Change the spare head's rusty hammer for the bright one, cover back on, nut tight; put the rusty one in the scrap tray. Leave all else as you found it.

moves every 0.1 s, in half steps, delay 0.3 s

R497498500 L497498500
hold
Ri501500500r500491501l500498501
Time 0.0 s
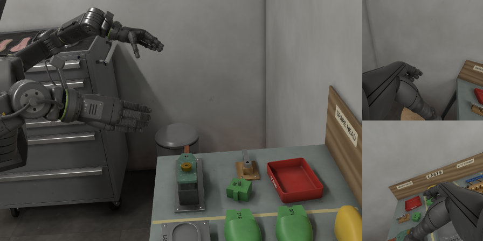C528 R464599452535551578590505457081t513490603i518589604m503590605r489590602l476588586e364598393 L465613588553565445426503432081t513510603i518411604m503411605r489410602l476412586e368615638

Rm501500500r500464495l502480506
Ri502500500m502500500r502446473l505455497
Rr502456456l506448473
Rl504466460
hold
Rl500500487
Ri500499500r500500495l500501495
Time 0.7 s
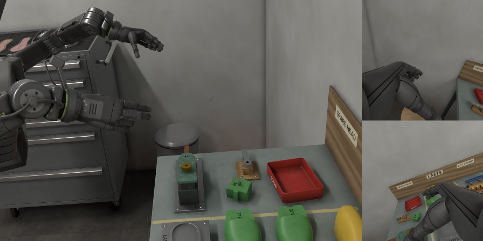C528 R464599452535551578590505457081t513490603i520589604m505590605r491537578l480544583e364598393 L465613588553565445426503432081t513510603i518411604m503411605r489410602l476412586e368615638

R506512511493496501500t500506501i500491501m500494500
R520530528480492503500t500511501i500486501m500488500
R534552548465486507500t500512501i500486501m500488500
R545568563453480510500t500513500i500488500m500488500
R552576573448478509500t500512500i500490500m500488500
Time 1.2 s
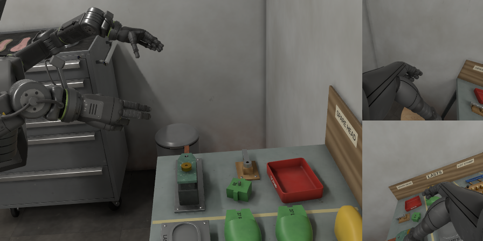C528 R464599453535552578590505457081t513491604i520586605m505588605r491533556l482533550e365598393 L465613588553565445426503432081t513510603i518411604m503411605r489410602l476412586e368615638

R555580575445476509500t500506500i500497500m500489500
R548572568450480507500t500506500i500496500m500495500
R536558554462484504500t500502500i500499500m500500499e637550511
R527544541472488503500t501517498i499491499m500494499r500501499l500500499e617568514
R522536531476490504500t500501500i500499500m500498500r500501500l501500500e593550518
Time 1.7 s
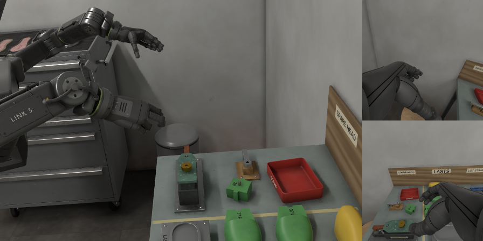C528 R473614465521577561595499470047t513509605i520568606m505569605r491533555l482533550e388591393 L465613588553565445426503432081t513510603i518411604m503411605r489410602l476412586e368615638

R522536528476492504500t500511498i500494499m500494499e559482526
R532550541469488505500t499494500i501503500m500502500r500500501l500500501
R541566561458482508500
R543582575450476509500t500494501m500503501 L497500503
R543592578448474509500
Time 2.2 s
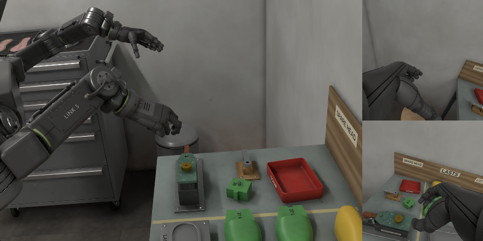C528 R480625473512590542598496480034t513517604i519563605m505564605r491534555l482533549e412599396 L465613588553565445426503432081t513510603i518411604m503411605r489410602l476412586e368615638

R532588561455478508500
R519574540465482507500e570474594
R508548520479488504500e543496553
R501522507490494501500e524504524
hold
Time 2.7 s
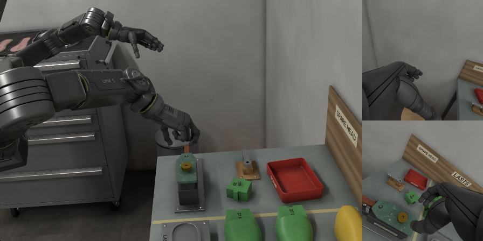C528 R489641485502599510600498495040t513513604i520565605m505566605r491534556l482533550e428573420 L465614589553565445426503432081t513510603i518411604m503411605r489410602l476412586e368615638

R499500499
hold
hold
hold
hold
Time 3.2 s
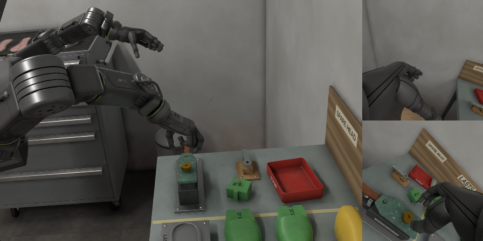C528 R490647488500600500600500500040t513513604i520565605m505566605r491534556l482533550e433572426 L465613588553565445426503432081t513510603i518411604m503411605r489410602l476412586e367615638

R497496497
hold
hold
R496498499
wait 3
R499520499t500502500
